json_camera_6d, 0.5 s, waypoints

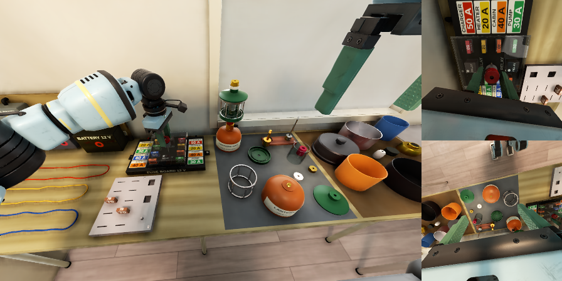R 210 -52 186, 0 73 68, -100 6 -6, 110. L -171 -4 532, 1 73 68, -17 67 -72, 37. Base. Camera 451, 0 -73 -68
{"right": {"position": [0.210, -0.052, 0.186], "rotation": [0.084, 0.678, -0.730, -0.996, 0.058, -0.061], "gripper": 0.110}, "left": {"position": [-0.171, -0.004, 0.532], "rotation": [0.985, 0.109, -0.134, -0.172, 0.671, -0.721], "gripper": 0.037}, "base": [0.000, 0.000, 0.000]}

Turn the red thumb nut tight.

{"right": {"position": [0.210, -0.052, 0.186], "rotation": [0.084, 0.679, -0.730, -0.996, 0.058, -0.062], "gripper": 0.110}, "left": {"position": [-0.171, -0.005, 0.531], "rotation": [0.893, -0.312, 0.323, 0.449, 0.601, -0.661], "gripper": 0.037}, "base": [0.000, 0.000, 0.000]}
